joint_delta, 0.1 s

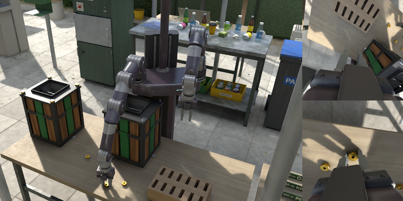R joints 29 104 15 31 0 31 -13, 452 -402 13, 0 0 -100, -27 -96 0, 33. L joints -22 9 43 86 0 42 7, 415 46 424, 1 0 -100, -25 -97 0, 32. Torso joints 774. Base. Camera 1691 -348 1323, -85 13 -51, 14 99 2

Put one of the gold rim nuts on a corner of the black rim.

R498497504502494494507467 B500500500
